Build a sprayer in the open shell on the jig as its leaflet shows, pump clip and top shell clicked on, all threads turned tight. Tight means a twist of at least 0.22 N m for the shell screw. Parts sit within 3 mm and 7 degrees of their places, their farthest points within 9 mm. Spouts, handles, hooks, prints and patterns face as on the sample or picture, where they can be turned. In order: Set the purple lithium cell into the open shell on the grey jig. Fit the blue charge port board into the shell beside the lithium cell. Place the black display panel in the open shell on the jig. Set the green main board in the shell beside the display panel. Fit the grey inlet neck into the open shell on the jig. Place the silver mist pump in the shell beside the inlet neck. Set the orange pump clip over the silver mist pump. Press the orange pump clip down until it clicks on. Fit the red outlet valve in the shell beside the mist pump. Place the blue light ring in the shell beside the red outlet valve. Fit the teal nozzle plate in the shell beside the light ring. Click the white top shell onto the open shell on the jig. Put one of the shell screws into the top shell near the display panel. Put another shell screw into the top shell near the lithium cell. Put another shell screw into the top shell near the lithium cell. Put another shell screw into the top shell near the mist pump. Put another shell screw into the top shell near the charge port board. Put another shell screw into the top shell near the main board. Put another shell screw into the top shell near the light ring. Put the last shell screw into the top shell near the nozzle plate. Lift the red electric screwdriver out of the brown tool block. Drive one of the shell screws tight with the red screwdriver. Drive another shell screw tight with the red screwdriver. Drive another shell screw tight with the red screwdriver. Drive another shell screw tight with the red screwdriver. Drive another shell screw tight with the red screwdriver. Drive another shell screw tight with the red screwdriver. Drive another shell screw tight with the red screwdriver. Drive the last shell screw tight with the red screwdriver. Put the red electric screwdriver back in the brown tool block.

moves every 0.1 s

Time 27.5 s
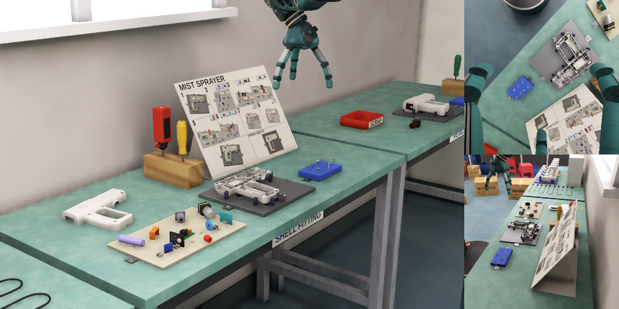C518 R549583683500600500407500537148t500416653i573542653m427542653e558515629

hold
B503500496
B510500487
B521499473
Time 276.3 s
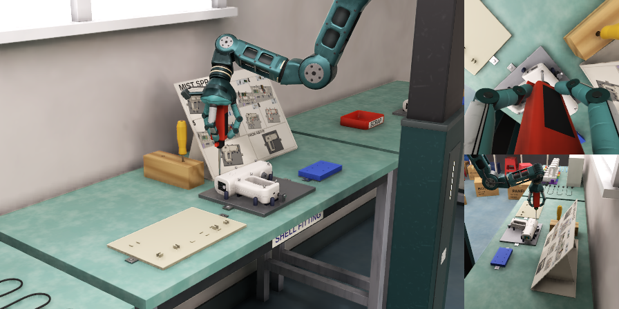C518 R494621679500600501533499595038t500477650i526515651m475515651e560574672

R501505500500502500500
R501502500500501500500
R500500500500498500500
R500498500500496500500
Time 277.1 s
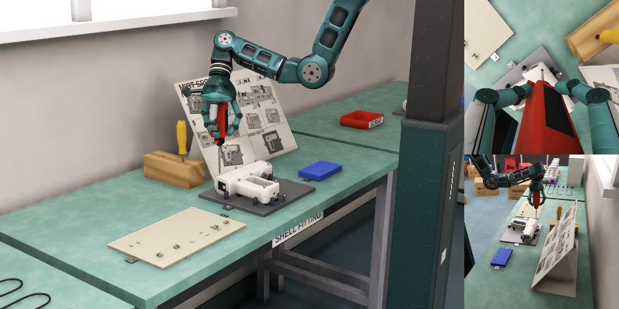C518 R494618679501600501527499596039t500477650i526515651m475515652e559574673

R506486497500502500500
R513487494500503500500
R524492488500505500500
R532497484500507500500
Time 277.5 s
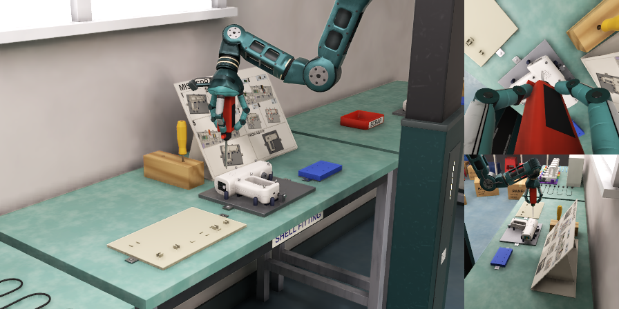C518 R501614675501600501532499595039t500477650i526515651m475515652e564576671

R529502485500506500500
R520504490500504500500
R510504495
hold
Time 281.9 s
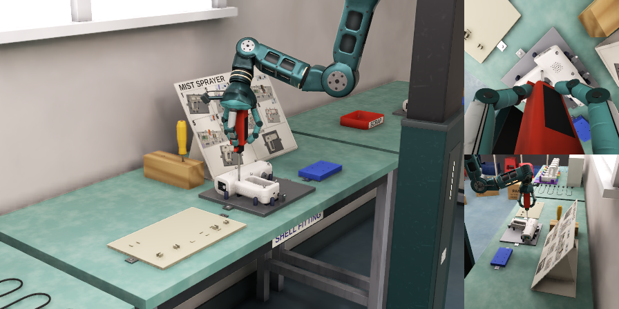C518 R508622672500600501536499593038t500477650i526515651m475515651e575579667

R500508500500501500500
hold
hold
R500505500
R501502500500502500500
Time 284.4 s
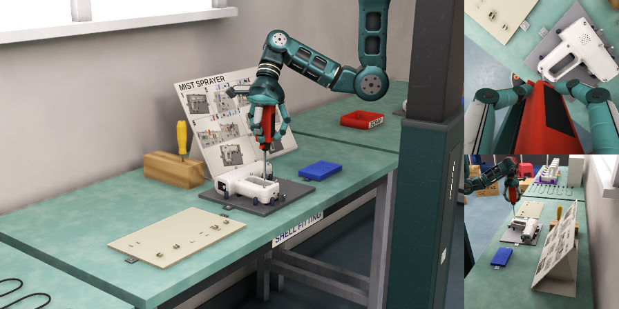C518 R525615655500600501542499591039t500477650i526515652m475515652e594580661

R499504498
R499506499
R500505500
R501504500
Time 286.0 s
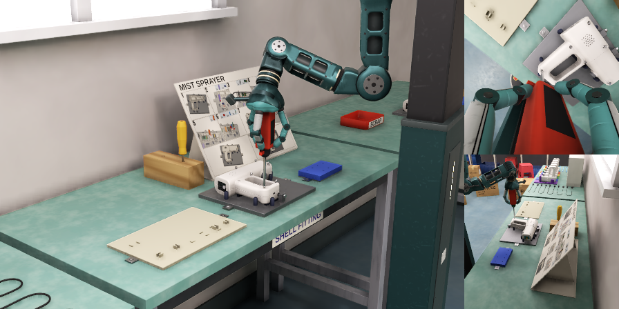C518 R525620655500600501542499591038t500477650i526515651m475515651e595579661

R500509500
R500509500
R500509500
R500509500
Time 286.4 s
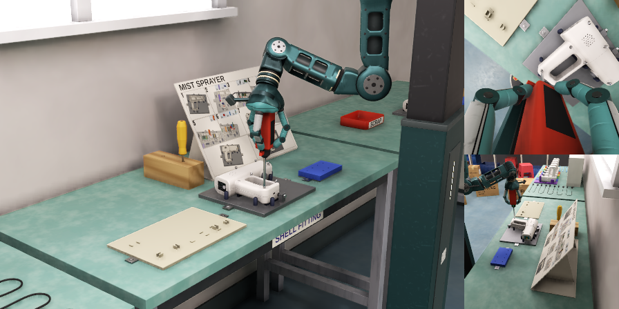C518 R525620655500600501541499591038t500477650i526515651m475515651e595579661

R500509500
R500509500
hold
R500509500
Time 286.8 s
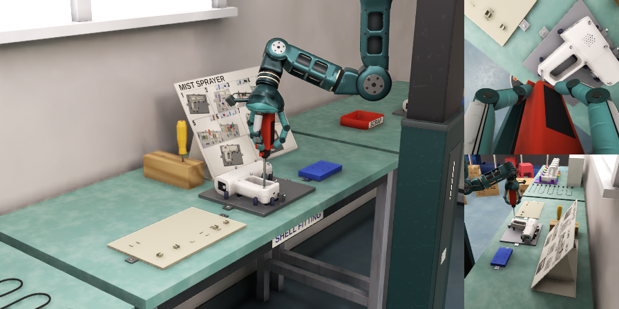C518 R525620655500600501541499591038t500477650i526515651m475515651e595579661

hold
R500509500
hold
hold
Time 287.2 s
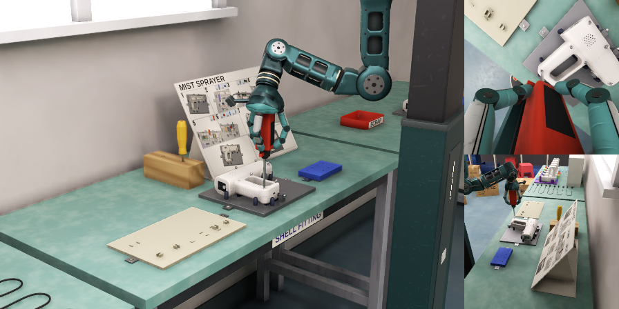C518 R525621655500600501541499591038t500477650i526515651m475515651e595579661

R500509500
hold
hold
hold
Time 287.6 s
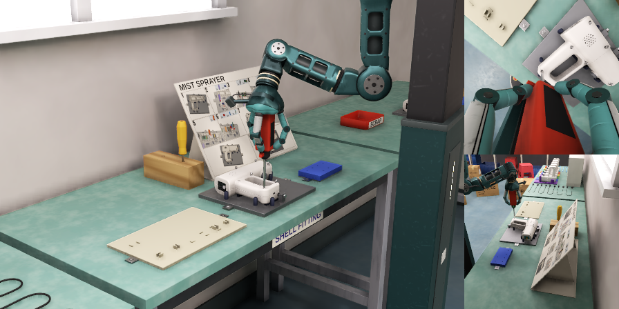C518 R525621655500600501542499591038t500477650i526515651m475515651e595579661

R500508500
R500508500
R500508500
R500509500
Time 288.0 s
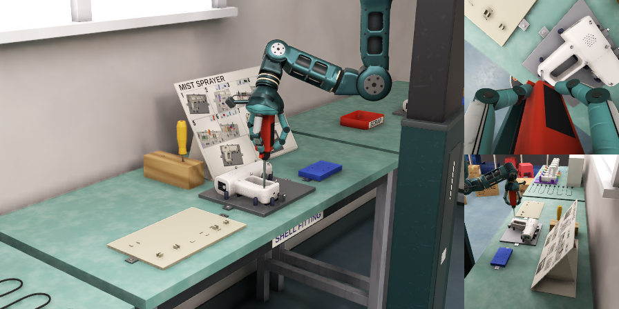C518 R525622655500600501541499591038t500477650i526515651m475515651e595579661

R500508500500500500500
hold
hold
hold
R500505500
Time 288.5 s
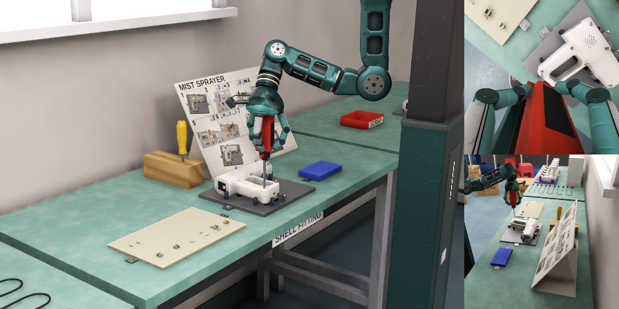C518 R525622655500600501540499592038t500477650i526515651m475515651e595579661

R500502500
R500500500500498500500
R500499500500495500500
R500497500
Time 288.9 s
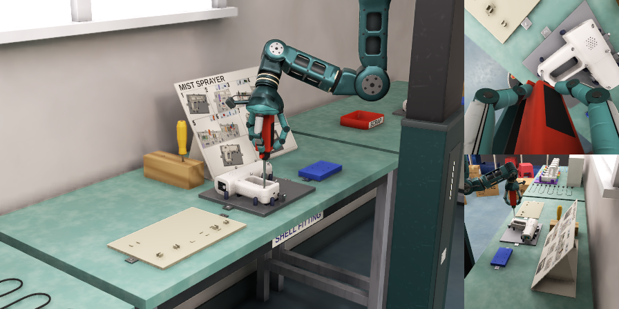C518 R525621655501600502535498594038t500477650i526515652m475515652e595580661

R500494500500499500500
R500489500
R501486501
R504485505500502501500
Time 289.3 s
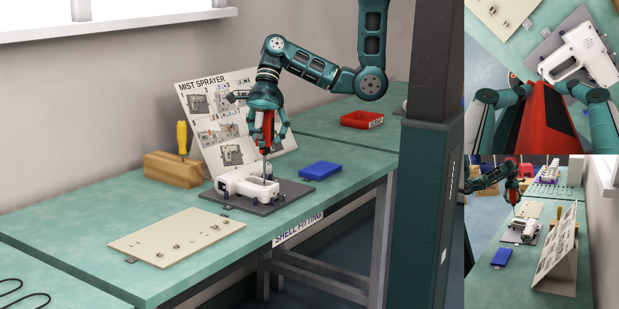C518 R525617655500600502535498594038t500477650i526515652m475515652e594580661

R508486510500504500500
R515490520500506500500
R520494527500508500500
R519499524500508500500
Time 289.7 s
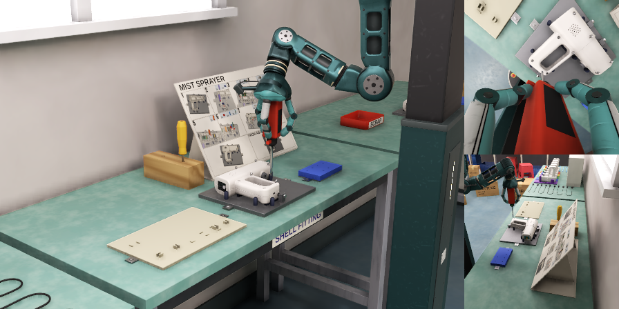C518 R531614664500600501544499590038t500477650i526515652m475515652e597579660

R513503516500505500500
R507504508
hold
hold
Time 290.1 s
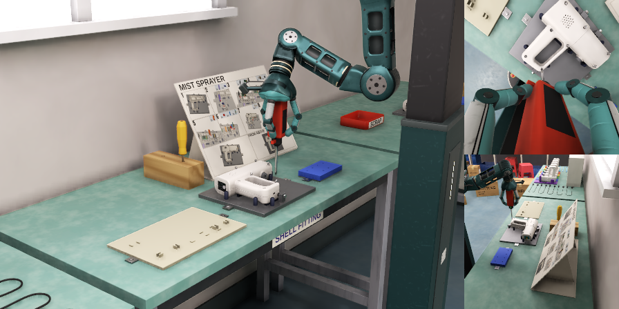C518 R534615667500600501546499589038t500477650i526515652m475515652e599579657

hold
R500501500
R500504499
R501505499
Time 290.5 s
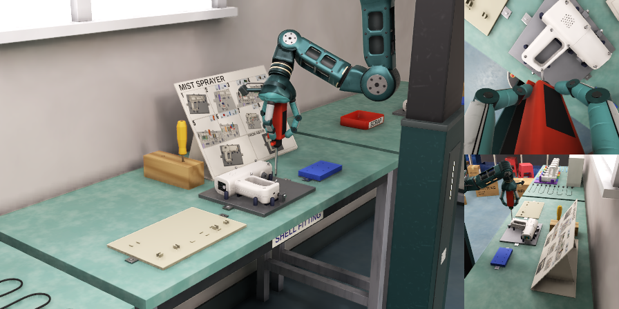C518 R534617667500600501546499589038t500477650i526515652m475515652e600579657

R500505500
R500504500
R500503500
R501502500
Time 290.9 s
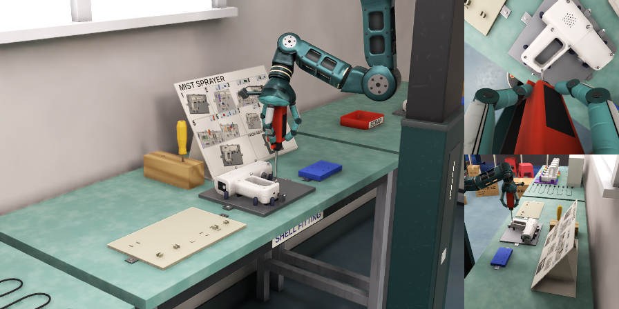C518 R534619667500600501546499589038t500477650i526515652m475515652e600579657

R500502500
R500503500
R500504500
R500505500
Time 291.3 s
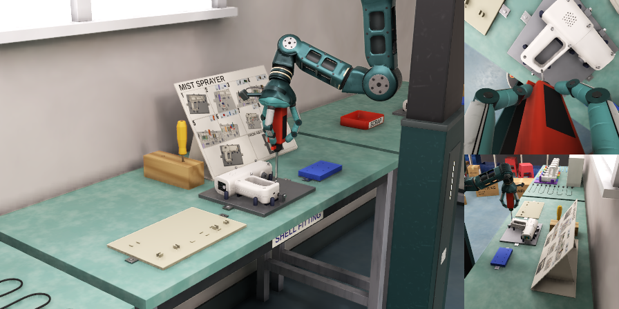C518 R534620667500600501546499589038t500477650i526515651m475515652e601579657

R499506500
R499507500
R499509500
R499509500500500500500
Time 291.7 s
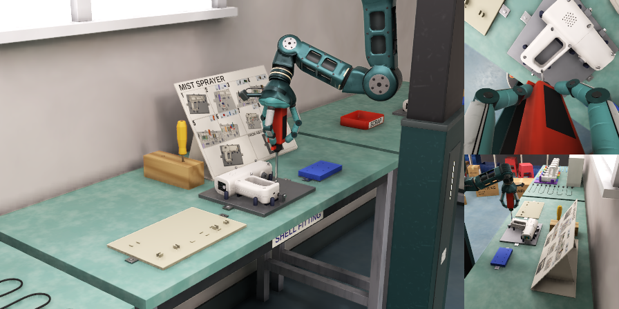C518 R534620667500600501546499589038t500477650i526515651m475515651e600579657

hold
R500509500
R500509500
R500509500
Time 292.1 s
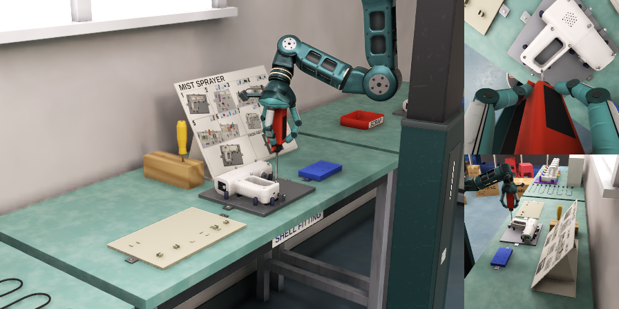C518 R534620667500600501546499589038t500477650i526515651m475515651e600579657

R500509500
R500509500
R500509500
hold
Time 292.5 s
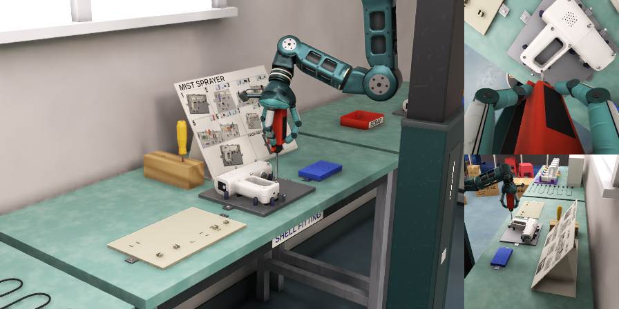C518 R534620667500600501546499589038t500477650i526515651m475515651e600579657

R500509500
hold
R500509500
hold
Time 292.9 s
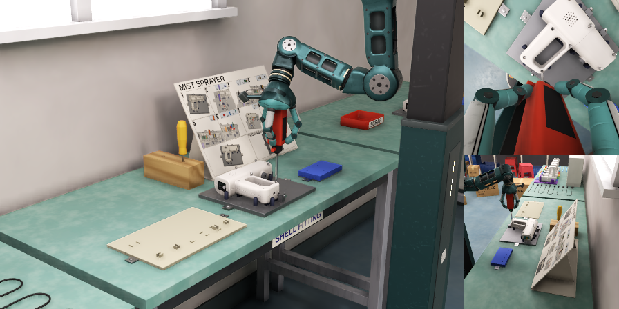C518 R534621667500600501546499589038t500477650i526515651m475515651e601579657

hold
hold
R500509500
hold
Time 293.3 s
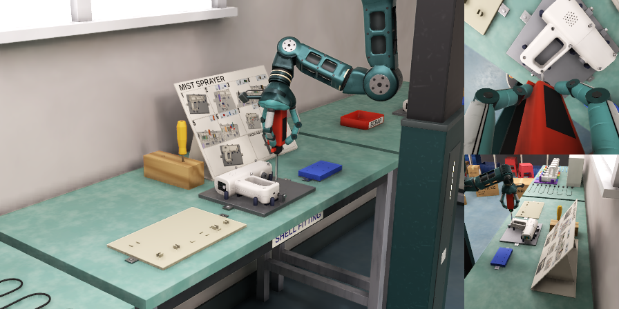C518 R534621667500600501546499589038t500477650i526515651m475515651e601579657

hold
hold
R500508500
R500508500
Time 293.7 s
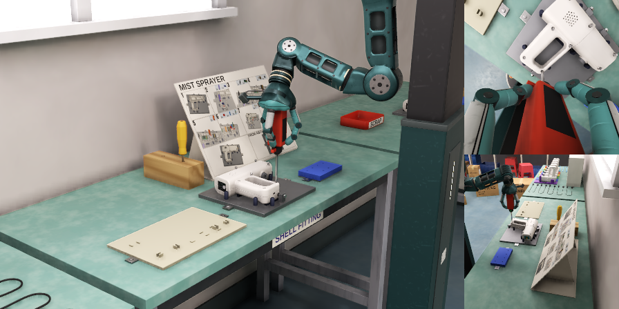C518 R534621667500600502546498589038t500477650i526515651m475515651e601579657

R500508500
R499508500
hold
hold
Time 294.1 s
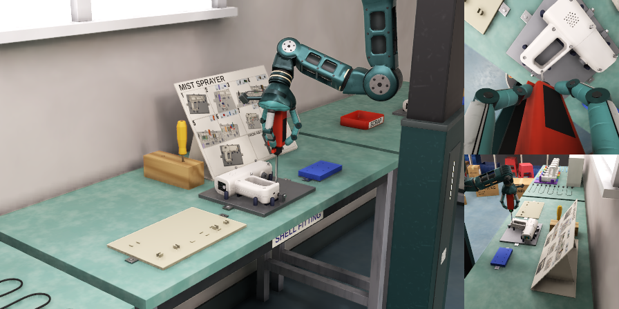C518 R534622667500600502544499590038t500477650i526515651m475515651e601579657

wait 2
R500505500
R500502500500502500500
R500500500500498500500
R500499500500495500500
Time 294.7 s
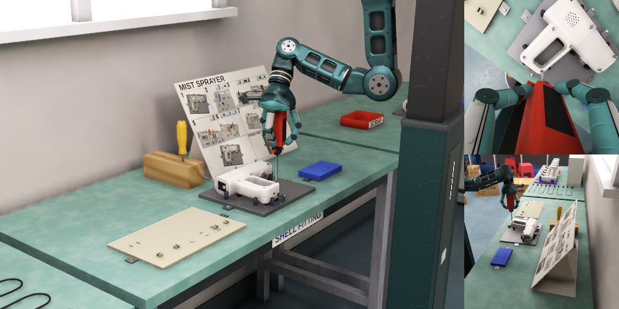C518 R534622666501600502543498590038t500477650i526515651m475515652e600579657

R500497500
R500494500
R500489500500500501500
R500486501
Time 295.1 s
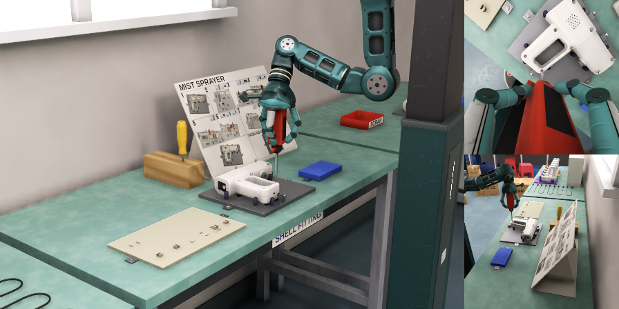C518 R534620667500600502540498592038t500477650i526515652m475515652e600579658

R496486504500502500500
R491487509500505500500
R480490519500511500500
R471495528500517500500
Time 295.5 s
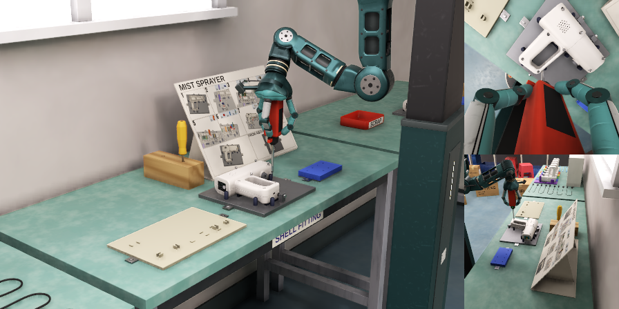C518 R530615670500600502546498589038t500477650i526515652m475515652e594579659

R467498532500519500500
R470499530500518500500
R478501522500513500500
R486504514500507500500
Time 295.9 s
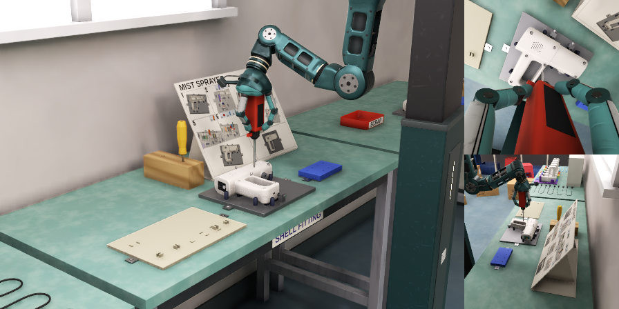C518 R518615682501600501566499575038t500477650i526515652m475515652e583580665

hold
R499501501
R500499500501500501500
R500499500
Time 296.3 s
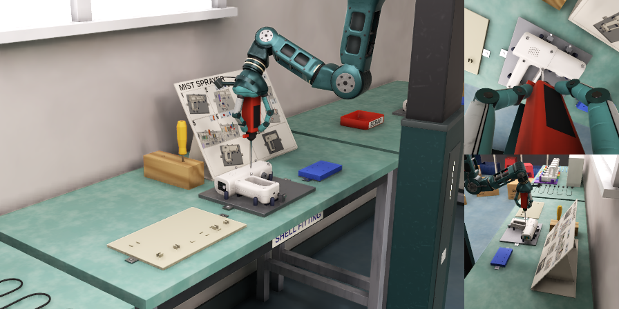C518 R516616683501600501568499573038t500477650i526515652m475515652e582580666

hold
hold
R501502500
R502504500
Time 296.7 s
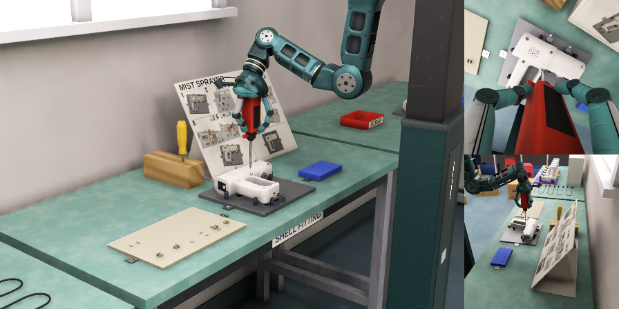C518 R516617683501600501568499574038t500477650i526515652m475515652e583580665

R502505500
R501504500
R500504500
R500503500
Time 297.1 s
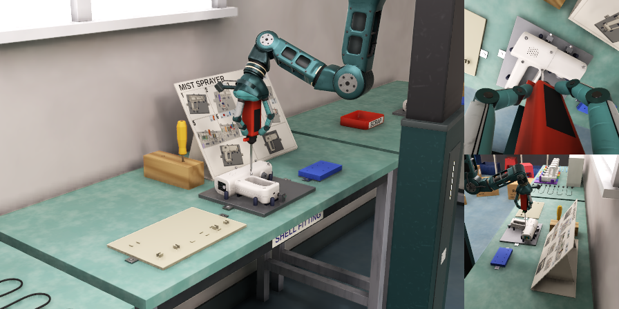C518 R516619683501600501568499573038t500477650i526515652m475515652e583580665

R501502500
R501502500
R500503500
R500504500
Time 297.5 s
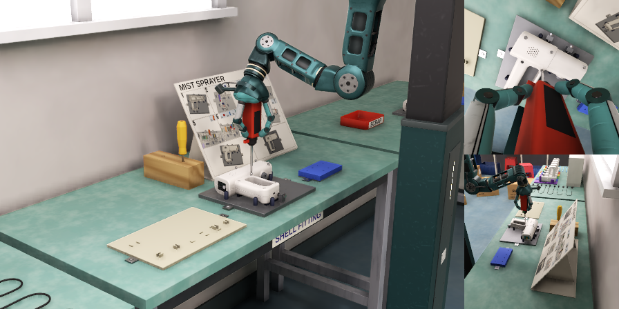C518 R516620683501600502568498573038t500477650i526515652m475515652e584580665

R500504500
R500506500
R499508500
R500509500
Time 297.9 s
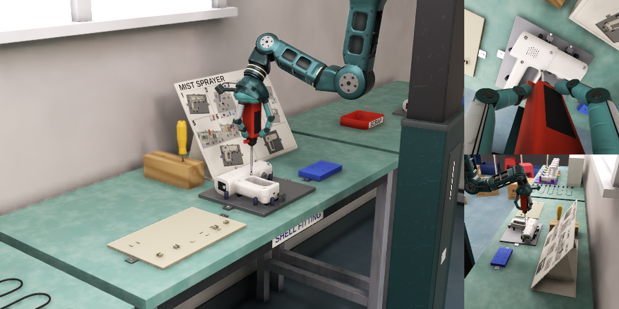C518 R516620683500600502568498573038t500478650i526515651m475515651e584580665

R500509500
hold
R500509500
R500509500
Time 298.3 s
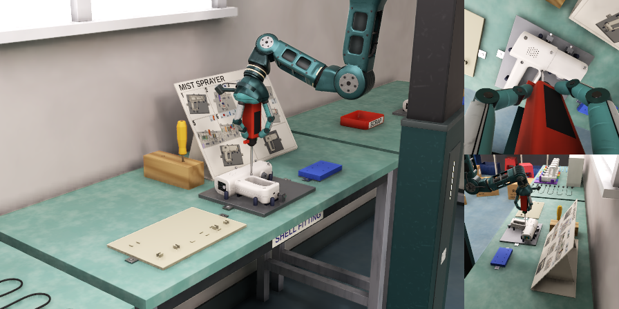C518 R516621683501600502568498573038t500477650i526515651m475515651e584580665

R500509500
R500509500
R500509500
hold
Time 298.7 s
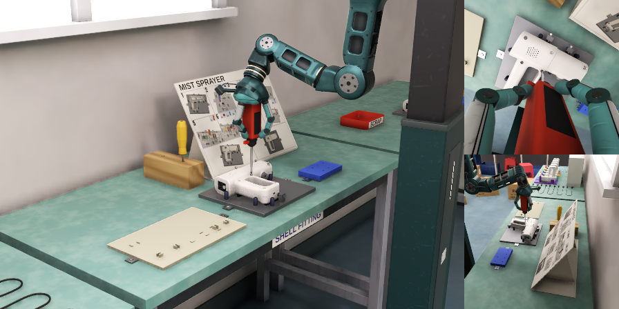C518 R516621683501600502568498573038t500477650i526515651m475515651e584580665

R500509500
hold
R500509500
hold
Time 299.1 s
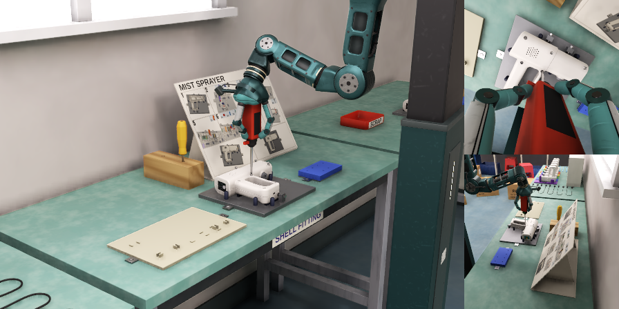C518 R516621683501600502568498573038t500477650i526515651m475515651e584580665

hold
R500509500
hold
hold
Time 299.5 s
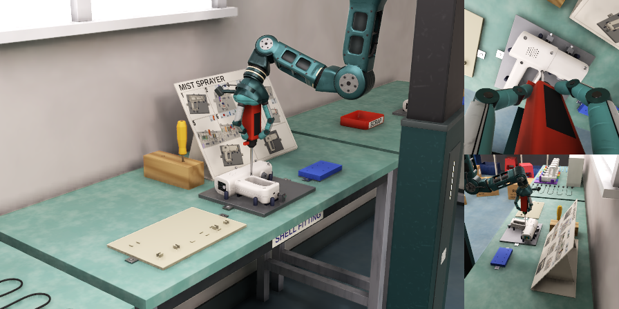C518 R516622683501600502568498573038t500477650i526515651m475515651e584580665

hold
R500508500
R500508500
R500508500
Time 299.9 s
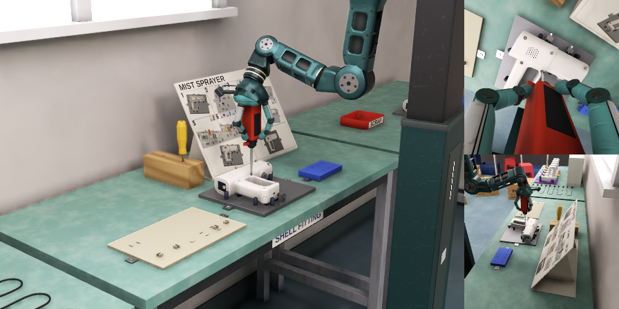C518 R516622683501600502568498573038t500477650i526515651m475515651e584580665

R500508500
R500508500
R500508500
hold
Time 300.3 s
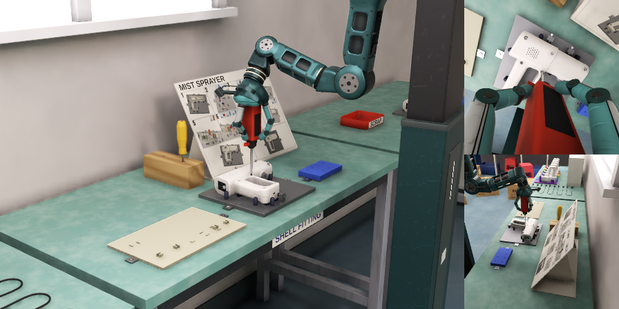C518 R516622683500600502566499575038t500478650i526515651m475515651e584580665

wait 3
R500505500
R500502500
R500500500500498500500
R500499500500495500500
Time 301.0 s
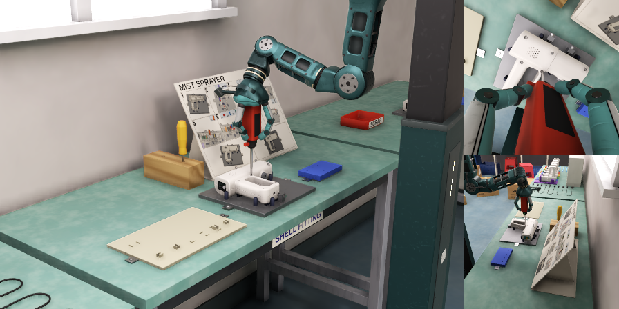C518 R516622683501600502565498576038t500477650i526515652m475515652e584580665

R500497500500496500500
R501494500
R500489500
R501487501500501501500
